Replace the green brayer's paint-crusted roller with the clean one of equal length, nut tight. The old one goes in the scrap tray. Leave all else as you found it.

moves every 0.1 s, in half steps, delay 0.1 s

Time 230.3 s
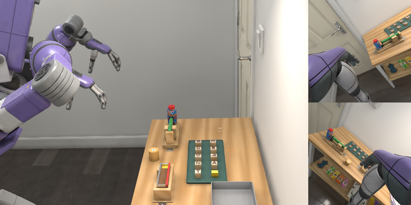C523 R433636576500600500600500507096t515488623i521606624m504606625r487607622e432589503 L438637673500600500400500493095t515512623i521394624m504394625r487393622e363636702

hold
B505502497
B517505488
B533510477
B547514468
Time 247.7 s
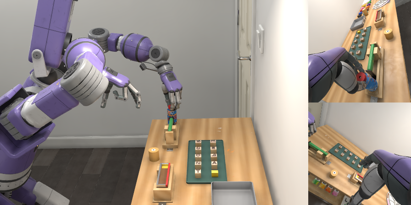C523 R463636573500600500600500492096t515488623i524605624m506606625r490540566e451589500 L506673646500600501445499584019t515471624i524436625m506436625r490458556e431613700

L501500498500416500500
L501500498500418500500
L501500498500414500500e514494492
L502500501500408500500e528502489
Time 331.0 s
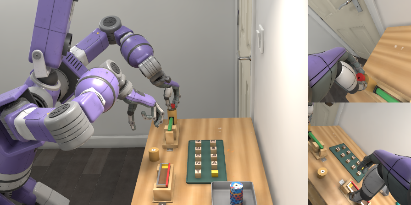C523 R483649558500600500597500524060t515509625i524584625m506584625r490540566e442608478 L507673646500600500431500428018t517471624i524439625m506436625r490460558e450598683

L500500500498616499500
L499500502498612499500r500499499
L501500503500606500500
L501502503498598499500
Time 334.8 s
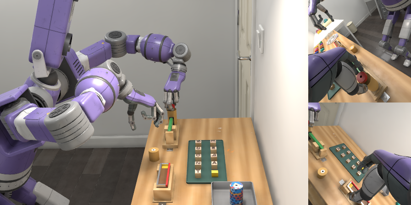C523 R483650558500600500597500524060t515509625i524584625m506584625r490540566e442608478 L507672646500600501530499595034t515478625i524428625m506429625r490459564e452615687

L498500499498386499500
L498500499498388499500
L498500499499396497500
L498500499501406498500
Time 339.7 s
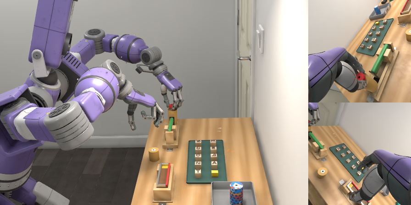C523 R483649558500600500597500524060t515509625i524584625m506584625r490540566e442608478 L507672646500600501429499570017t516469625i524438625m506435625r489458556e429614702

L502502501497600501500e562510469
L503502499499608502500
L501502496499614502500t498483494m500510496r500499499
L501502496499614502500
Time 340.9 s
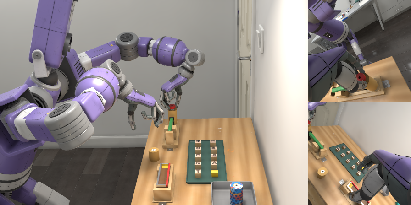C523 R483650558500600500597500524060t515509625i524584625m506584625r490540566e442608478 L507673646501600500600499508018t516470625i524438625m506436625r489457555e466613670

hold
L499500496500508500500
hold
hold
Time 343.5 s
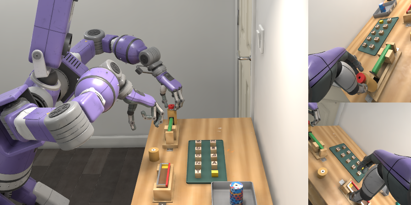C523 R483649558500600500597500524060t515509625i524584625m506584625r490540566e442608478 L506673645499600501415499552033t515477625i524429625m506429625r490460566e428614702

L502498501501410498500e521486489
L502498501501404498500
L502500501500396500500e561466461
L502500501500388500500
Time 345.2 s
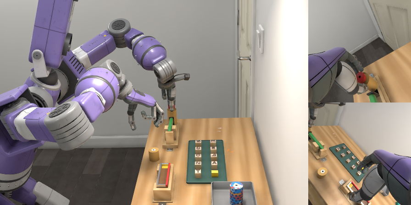C523 R483649558500600500597500524060t515509625i524584625m506584625r490540566e442608478 L507672645500600500498500400032t515477625i524429625m506429625r490460566e460600672

Lt500494500i500505500m500505500
Lt500495500i500505500m500501500
Lt500499500i500501500
Lt500493498i500503499m500504498r500500499
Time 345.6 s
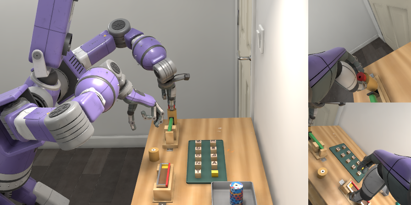C523 R483649558500600500597500524060t515509625i524584625m506584625r490540566e442608478 L507672645500600500497500400021t515471625i524435626m506433626r490460566e460600672

Lt501487496i499506498m500508497r500500497
L500500500500504500500t501488496
L500500500500520500500t501488496i499507498r500500497
L500500500500540500500r500500497
L500500500498572499500t500487496e466506547
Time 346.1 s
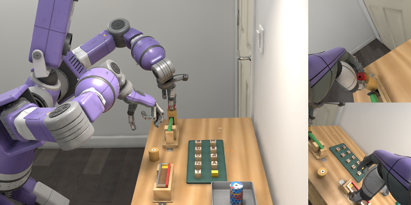C523 R483650558500600500597500524060t515509625i524584625m506584625r490540566e442608478 L507673645500600500489500401019t516469624i524435625m506434625r490460563e459600673

L500500500498598499500m500507498r500500497
L499500502500612500500t499488497r500499497
L500500500500614500500t499487496i499507498m500508497
L500500500500612500500t499485495i499508498m500508497r500499498
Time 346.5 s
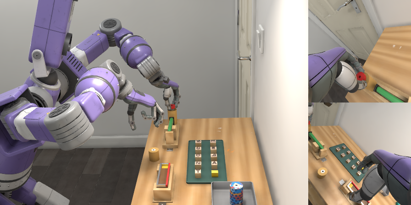C523 R483649558500600500597500524060t515509625i524584625m506584625r490540566e442608478 L507673645500600500428500430019t516469624i524436625m506434625r490459559e449601685

L500500500500612500500t500483495m500509497r500499498
L498500499500608500500
L500500500498604499500r500499499
L500500500498594499500r500499499
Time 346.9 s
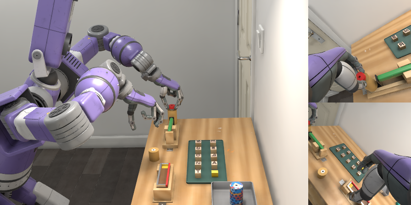C523 R483649558500600500597500524060t515509625i524584625m506584625r490540566e442608478 L506673645500600501400500500018t516469624i524436625m506434625r490458557e433609699

L500502500500588500500
L501502498500588500500
L501500498500586500500
L501500498500586500500e524510492
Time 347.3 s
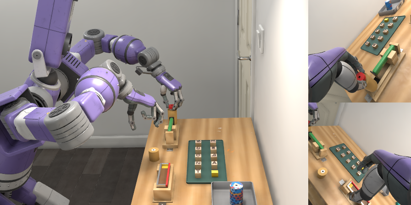C523 R483649558500600500597500524060t515509625i524584625m506584625r490540566e442608478 L507673646500600500419500558018t516470624i524437625m506435625r490457556e427614702

L501500498500588500500e537514486
L501502498500598500500
L499502497500612500500
L499500497500618500500e586496446
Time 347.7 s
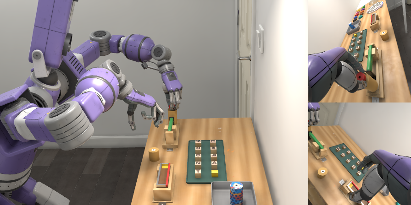C523 R483649558500600500597500524060t515509625i524584625m506584625r490540566e442608478 L507673646500600501470499595018t516470625i524437625m506435625r490457556e434616700

L499500496499618502500
L499502496499616502500
L499500496502614501500
L498500495502618501500
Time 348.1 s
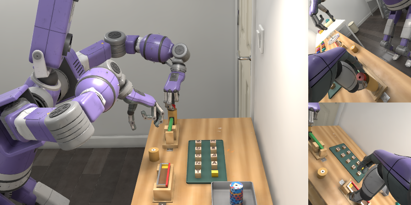C523 R483649558500600500597500524060t515509625i524584625m506584625r490540566e442608478 L507673646501600499548500588018t517470625i524437625m507436625r490457556e451615688

L497502497502614501500
L497502497502616501500t497482494m499507497
L499500497504608501500
L499500496504588501500
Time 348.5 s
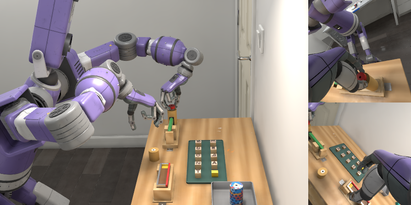C523 R483649558500600500597500524060t515509625i524584625m506584625r490540566e442608478 L507673646501600499596500527018t518470625i524437625m506436625r490457556e464614674

L499500496502562501500
L499500497502532501500
hold
Lt495483494
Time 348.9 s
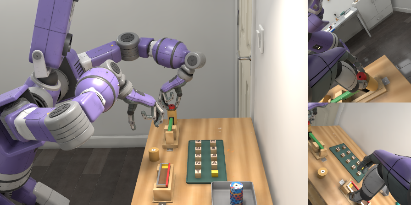C523 R483649558500600500597500524060t515509625i524584625m506584625r490540566e442608478 L507673646500600499600500491018t518469624i524436625m506436625r490457556e467613668

hold
Lt497490497i499505499m500505499
Lt500498500i500501500m500501500
Lt501501500i500499500m500499500
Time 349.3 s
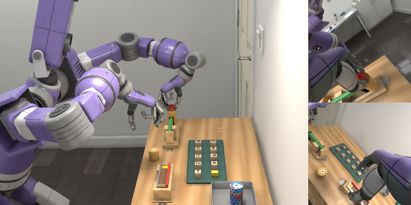C523 R483649558500600500597500524060t515509625i524584625m506584625r490540566e442608478 L507673646500600499600500491019t517470624i525436625m506435625r490457556e467613668

Lt500501500i500498500
L501500498503494499500t500502500i500498500m500498500
L503500499503484499500t500502500i500498500m500497500
L502498501500462500500t499507500i499495500m500494500r500501503
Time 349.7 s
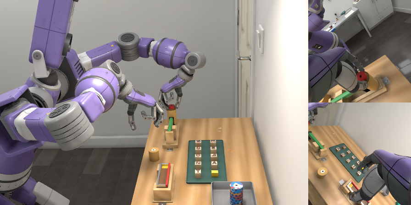C523 R483650558500600500597500524060t515509625i524584625m506584625r490540566e442608478 L507673645500600500600500493023t518472625i525433626m506433625r490457556e467613668

L499500502500430500500t498506500i499494500m500496500r500502506
L499500502500404500500t497504500i499496500r500503507
L499500502500390500500i499499500r500501506
L499498502500388500500r500500504
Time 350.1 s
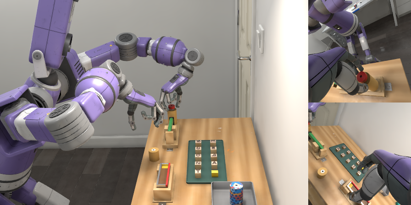C523 R483650558500600500597500524060t515509625i524584625m506584625r490540566e442608478 L507673645500600500590500544034t516478625i524428626m506429625r490460562e464614673

L499498502500388500500r500500503
L499498502500390500500m501500500
L500500500500388500500
L500500500498388499500
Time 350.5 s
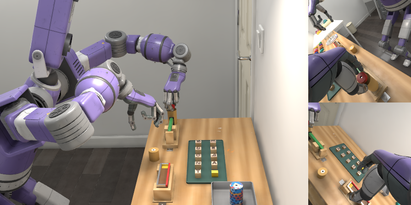C523 R483650558500600500597500524060t515509625i524584625m506584625r490540566e442608478 L507673645500600501532499595034t515478625i523428626m506429625r490460566e452614687

L499500502498388499500
L497500501499392497500
L498500499501400498500
L499500497500408500500
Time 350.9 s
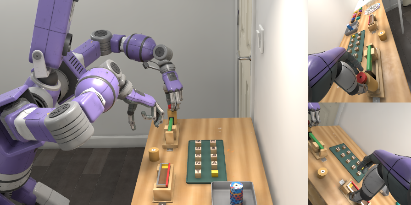C523 R483650558500600500597500524060t515509625i524584625m506584625r490540566e442608478 L507673646500600501456499590034t515478625i523428626m507429625r490460566e435615699

L501500498500414500500
L500500500498414499500
L498498499498416499500
L500498500500414500500
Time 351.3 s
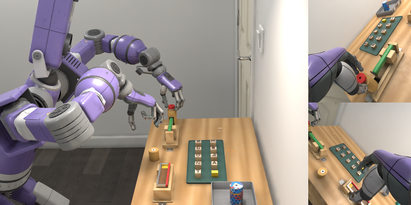C523 R483650558500600500597500524060t515509625i524584625m506584625r490540566e442608478 L507673645500600500413500549034t515478625i523428626m507429625r490460566e428614702

L503498499500410500500e527478484
L502500501500404500500
L502500501501396498500
L502500501501388498500
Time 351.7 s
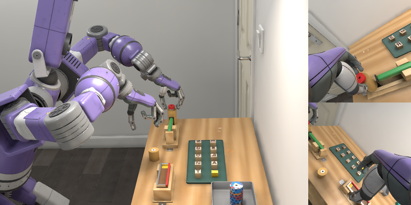C523 R483649558500600500597500524060t515509625i524584625m506584625r490540566e442608478 L507673646499600500401499486034t515478625i523428626m507429625r490460566e432610699

L503500499500390500500
L502500501502388501500e583464418
L500500500502386501500
L499500497502400501500
